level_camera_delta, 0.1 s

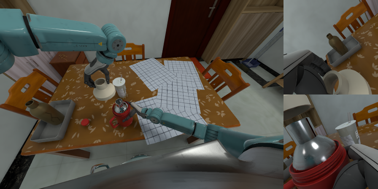R -123 557 285, -88 41 -24, -26 -1 97, 96, tips 15 -8 123, 21 110 120, 4 110 124. L -201 330 330, -1 100 1, 97 0 25, 46, tips 13 -15 124, 18 -77 125, 3 -76 125. Base. Head -13 52. Camera 679, 0 79 61, 100 0 0

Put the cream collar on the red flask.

R500500500500500500492t498538499i500469505m500470501 L545496474500482499485t505450479i502536488m502520494 B500500500
